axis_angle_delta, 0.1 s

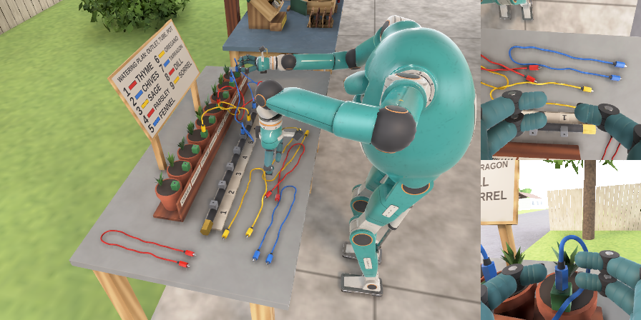R 679 -325 148, 98 20 -1, 20 -98 0, 27, tips 0 -22 129, 12 21 131, -12 21 131. L 369 419 221, 0 -1 -100, 0 100 -1, 26, tips 0 22 130, 12 -21 131, -12 -21 131. Base. Camera 196 1203 933, 25 -72 -65, -96 -25 -8

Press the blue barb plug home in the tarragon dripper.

right position: 0.9 0.2 -0.6; gripper: 2.6; thumb: 0.0 -0.1 0.0; index: 0.0 0.0 0.0; middle: 0.0 0.0 0.0
left position: 0.0 0.0 0.0; gripper: 2.6; thumb: 0.0 0.1 0.0; index: 0.0 0.0 0.0; middle: 0.0 0.0 0.0
base: 0.0 0.0 0.0
